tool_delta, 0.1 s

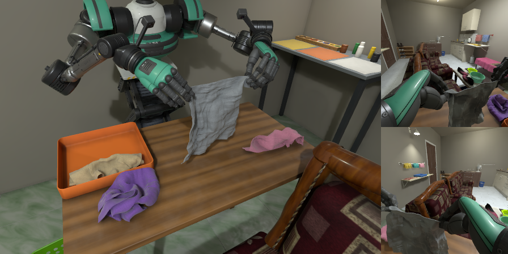R -5 263 533, 68 73 12, 44 -27 -86, 0, tips 14 39 126, 22 50 125, 4 50 126, -12 47 122, -27 49 109. L 170 265 626, -51 72 -47, -44 25 86, 0, tips 15 -43 122, 21 -57 125, 4 -56 124, -13 -53 122, -28 -54 109. Base. Camera 541, 0 56 83, 100 -1 0

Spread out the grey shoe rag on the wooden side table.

R481514512500497500500t503518494i499492497m500495497r500501500l500500500 L489486516500498501500t501494497i499505498m500501499r500500500l500500500 B500500500
